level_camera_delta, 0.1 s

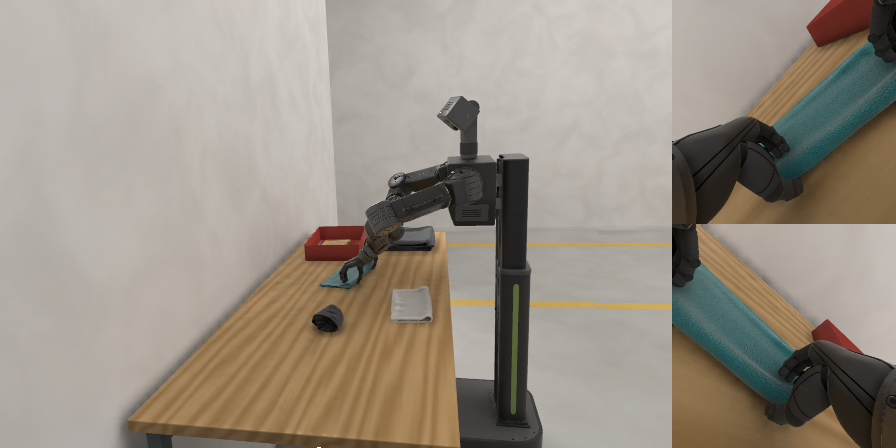R 100 654 2027, -13 99 5, -91 -14 38, 37, tips 12 15 104, 18 65 105, 3 65 105, -11 65 102, -23 66 92. L 28 654 1854, -12 99 5, 92 13 -38, 37, tips 12 -15 104, 18 -64 105, 3 -65 105, -11 -65 102, -23 -66 92. Base. Camera 676, -1 22 98, 100 6 0

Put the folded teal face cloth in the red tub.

R500504501500500500501t500501500i500500500m500500500r500500500l500500500 L501504500500500500501t500500500i500500500m500500500r500500500l500501500 B500500500
